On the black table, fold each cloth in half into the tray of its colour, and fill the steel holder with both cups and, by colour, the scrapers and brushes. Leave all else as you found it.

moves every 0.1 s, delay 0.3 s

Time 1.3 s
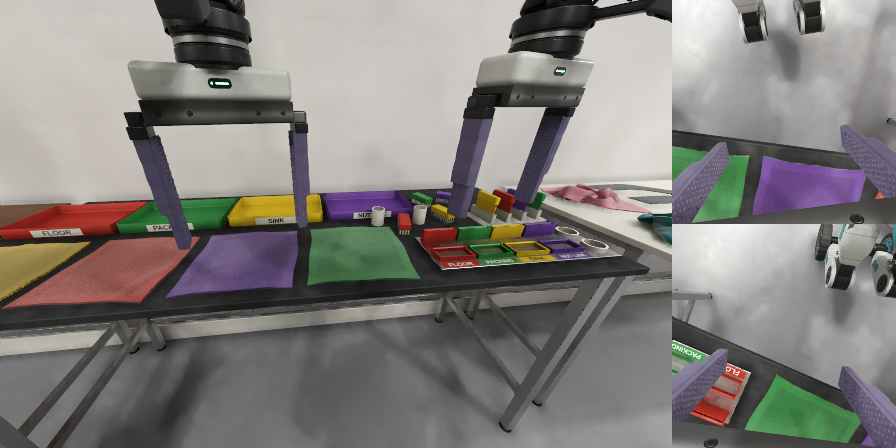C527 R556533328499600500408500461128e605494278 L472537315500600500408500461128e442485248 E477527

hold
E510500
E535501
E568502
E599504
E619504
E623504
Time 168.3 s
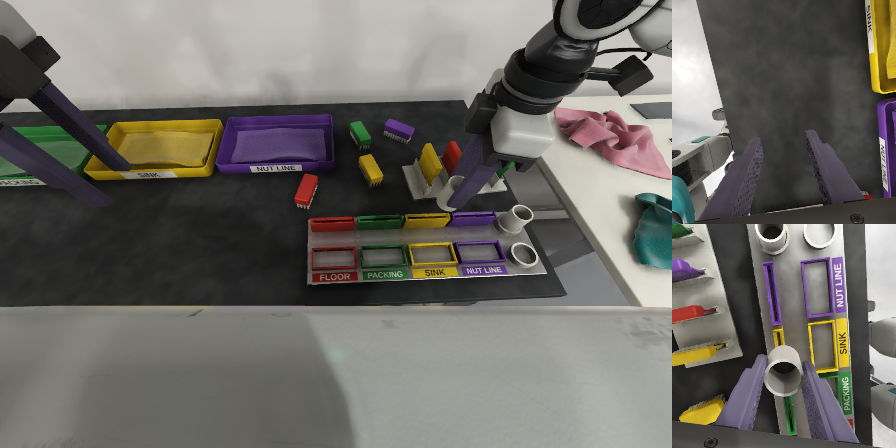C560 R554584312499600501478500402039e620525276 L422565302500600500499500600050e368524257 E500560

R542502483500493499500
R541501484500493499500
R539502485500493500500
R534506486500493500500
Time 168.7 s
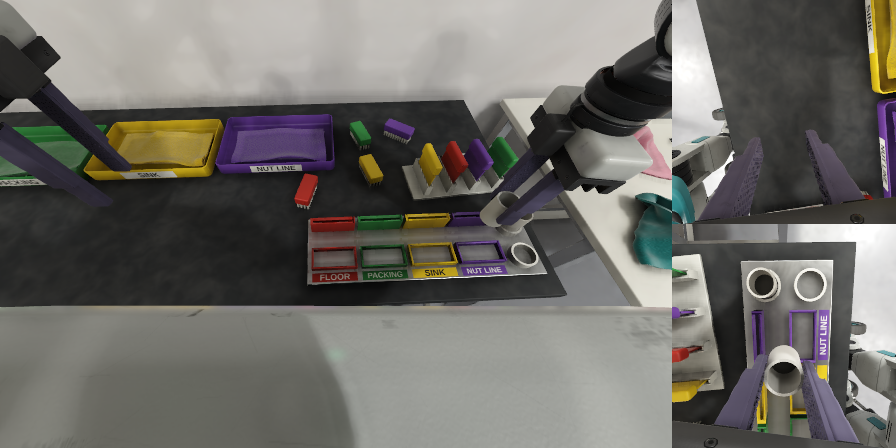C560 R572585304499600500490500401039e631528257 L422565302500600500499500600050e368524257 E500560

R527510489499494499500
R517515493
R509519497500499499500
R504521499
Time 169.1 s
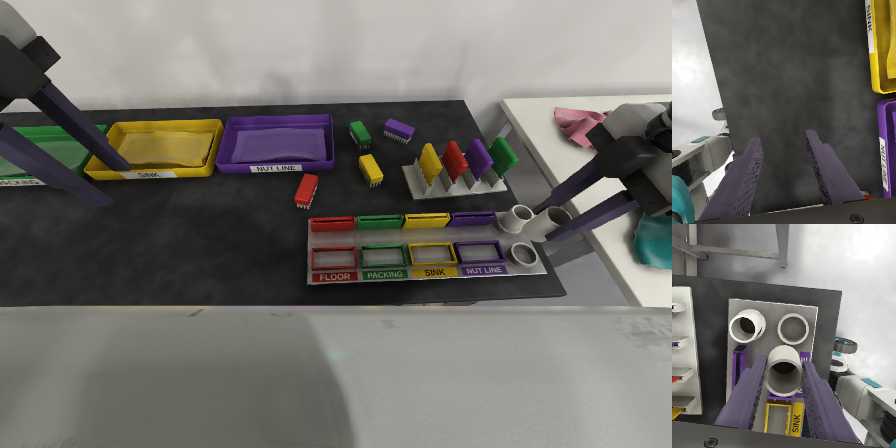C560 R589586298499600501501501400039e636531239 L422565302500600500499500600050e368524257 E500560

R501520499
R500517500
R500515500
R500511500
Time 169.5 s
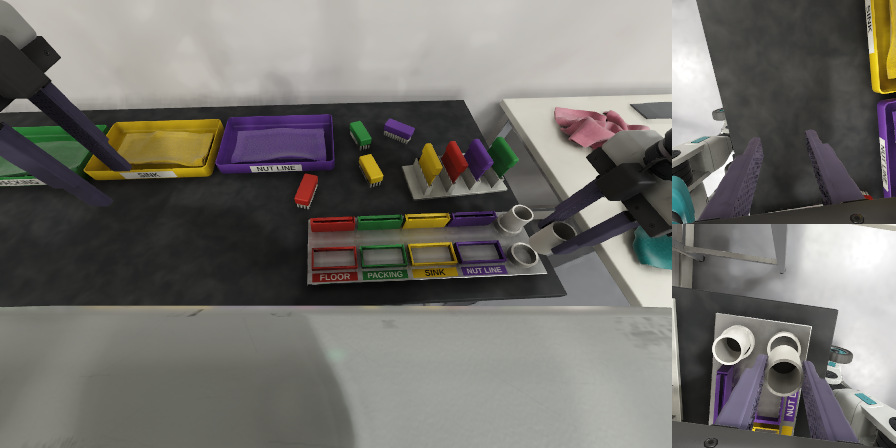C560 R594595296500600500504500400039e637533234 L422565302500600500499500600050e368524257 E500560

R500507500
hold
hold
hold
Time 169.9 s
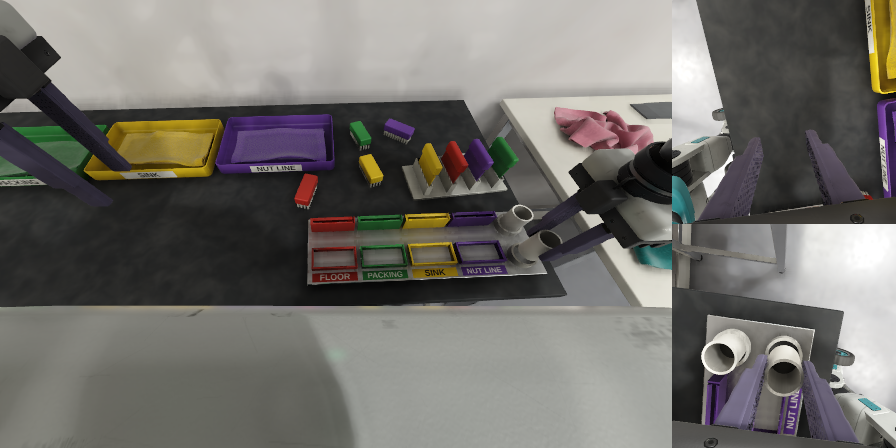C560 R594601295500600500504500400039e637533234 L422565302500600500499500600050e368524257 E500560

R501502500
R501505500
R501507500
R500507500
R500507500
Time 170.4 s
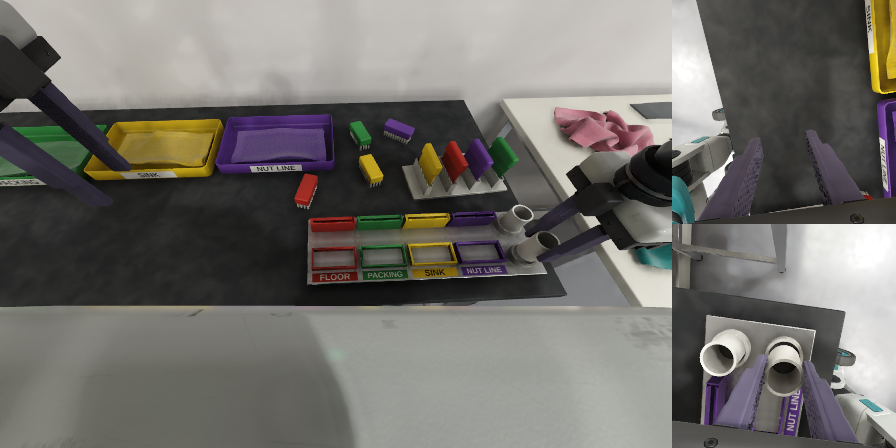C560 R595602296500600500504500400039e637533233 L422565302500600500499500600050e368524257 E500560

R500506500
R500506501
R500506501
R500504500
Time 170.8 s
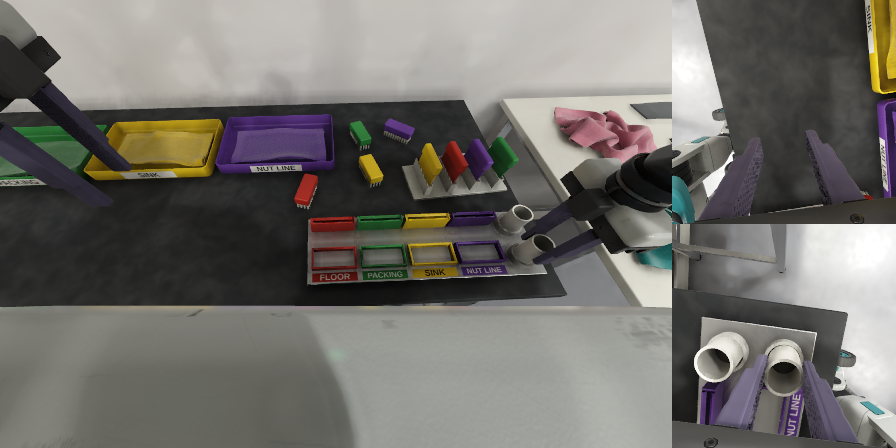C560 R595605295500600500504500400039e637533234 L422565302500600500499500600050e368524257 E500560

hold
hold
R500500499500500501514
hold
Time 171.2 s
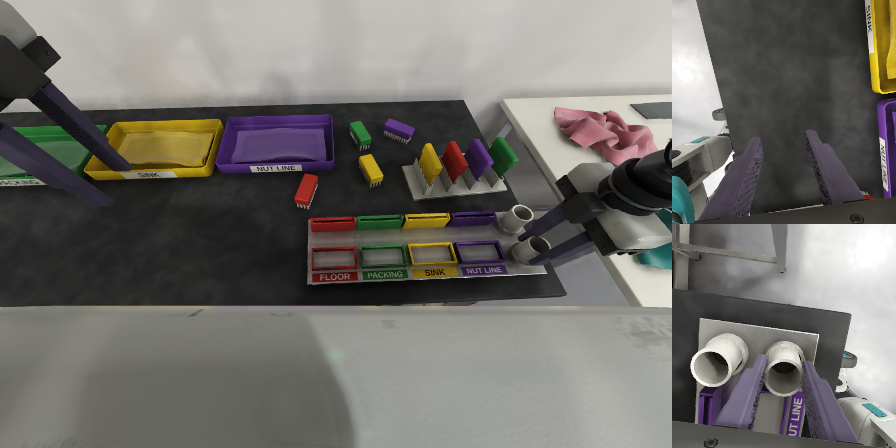C560 R595607296500600500504500400039e637534234 L422565302500600500499500600050e368524257 E500560

hold
hold
hold
hold
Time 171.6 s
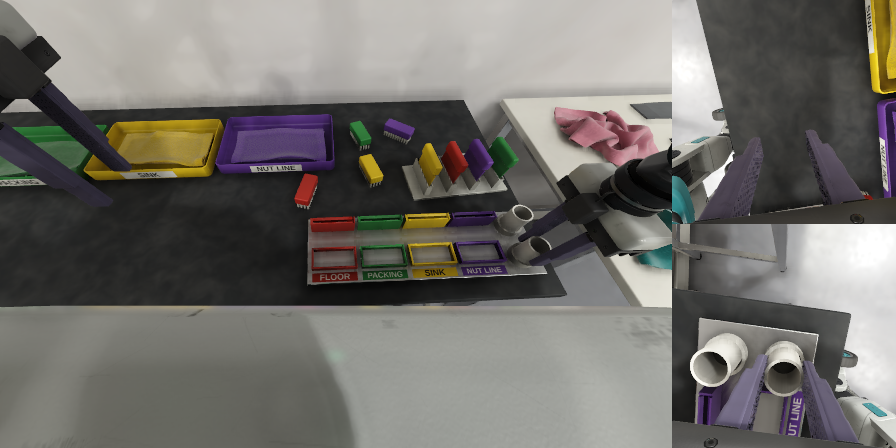C560 R595607296500600500504500400046e637533233 L422565302500600500499500600050e368524257 E500560

hold
R500494500
R500487500
R500478501
R500471501
R500466501
